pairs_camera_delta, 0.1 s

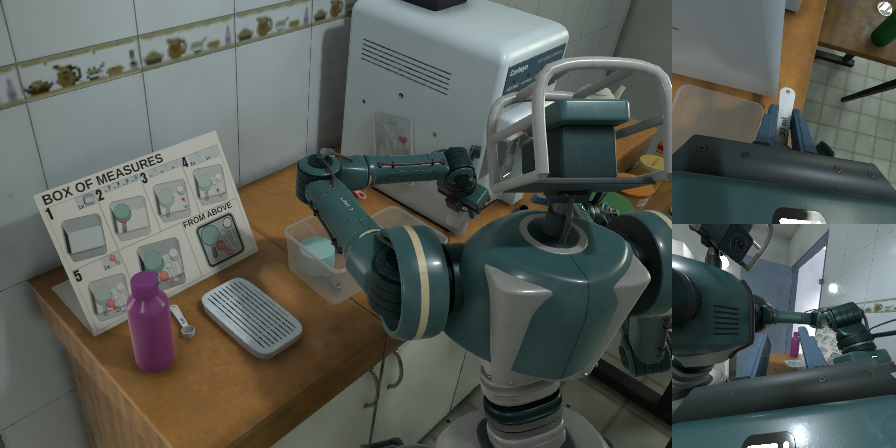R 421 -32 1271, -81 -10 -58, -29 -79 54, 40. L 311 -33 1472, 29 43 86, 73 48 -49, 19. Base. Camera 956, 6 -80 -59

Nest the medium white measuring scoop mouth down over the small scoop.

R: position x=+0 y=+0 z=+0 | L: position x=-19 y=-15 z=-26 rotation rx=-6.4 ry=-3.0 rz=-6.1 grip=-9 | base forward=+0 left=+0 turn_left=+0.0
